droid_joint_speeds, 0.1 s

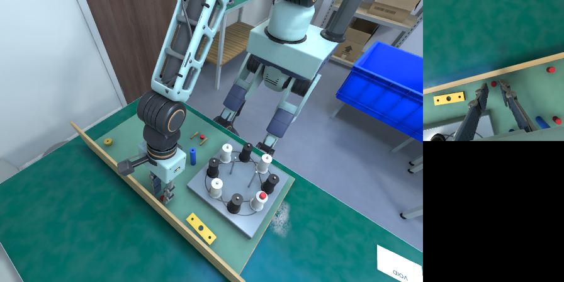R joints 1 60 3 79 -6 29 5, 668 17 58, 20 1 -98, 1 -100 0, 31. Torso joints 308. Base. Camera 760 233 589, -49 -34 -80, -63 77 6

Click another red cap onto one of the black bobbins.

[-0.01, 0.11, -0.01, -0.04, 0.00, -0.06, 0.00, 0.78, 0.000, 0.000, 0.000, 0.00]
